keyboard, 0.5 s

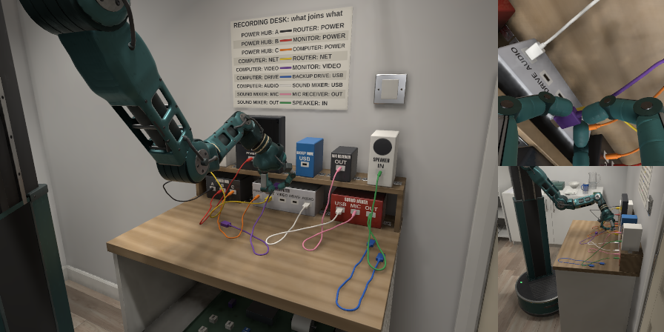R 71 333 950, 15 95 27, -99 15 1, 16, tips 0 -20 138, 9 5 132, -16 9 138. Base. Camera 430, -1 26 97, 100 2 0

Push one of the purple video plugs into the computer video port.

> a3 f52 s4 k5 j3 x15
